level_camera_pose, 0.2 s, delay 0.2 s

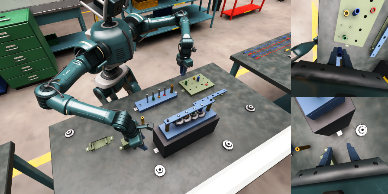R -48 674 357, 32 94 8, 22 0 -98, 46. L 210 654 842, 1 100 2, 44 1 -90, 16. Base. Camera 779, -4 72 69, 100 6 0
R488669339532594508522500402046 L552664460501600502544501410016 B500500500

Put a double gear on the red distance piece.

R501677322533594507522500402046 L533658447501600501544501410000
